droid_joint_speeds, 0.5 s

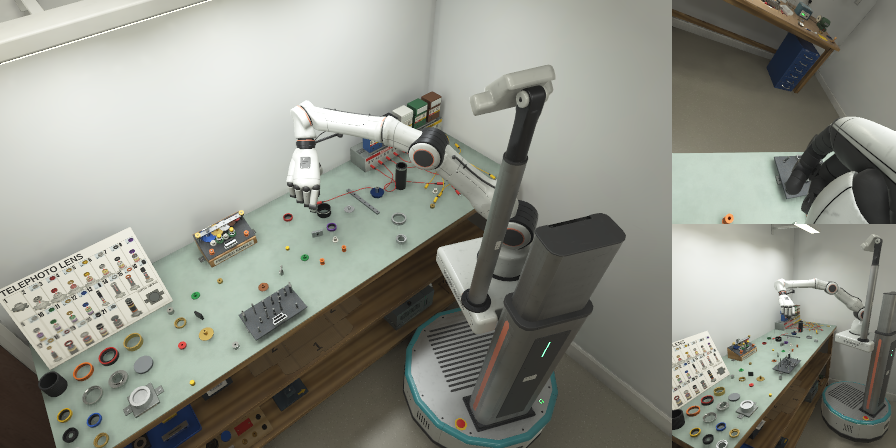R joints -51 48 45 -9 125 -153, 369 566 1070, 0 0 -100, -95 30 0, 26, tips 23 33 154, 24 100 156, 9 61 105, -14 57 94, -30 56 85. Torso joints 515. Base. Camera -741 687 2110, 69 -11 -72, -23 -97 -7

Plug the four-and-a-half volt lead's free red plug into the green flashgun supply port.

[0.04, 0.05, -0.02, -0.05, -0.09, 0.14, 0.95, 0.002, 0.024, 0.000, 0.003, -0.025, 0.000, 0.000, 0.000, 0.000, 0.000, 0.000, 0.000, 0.000, 0.000, 0.000, 0.000, 0.001, -0.001, 0.000]
